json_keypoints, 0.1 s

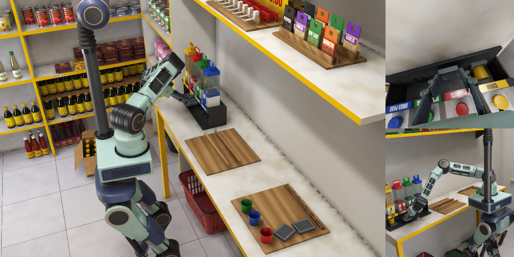R 379 563 62, 75 9 -65, -12 99 -1, 55. Base. Camera -9 -1430 1226, 17 81 -56, 97 -23 -3
{"arm": {"points": [288.8, 552.9, 140.8, 383.6, 526.4, 62.7, 374.5, 600.5, 62.2]}, "base": [0.0, 0.0, 0.000]}

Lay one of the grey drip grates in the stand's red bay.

{"arm": {"points": [314.5, 568.5, 132.7, 409.1, 547.9, 54.3, 400.2, 614.2, 54.6]}, "base": [0.0, -0.1, 0.000]}
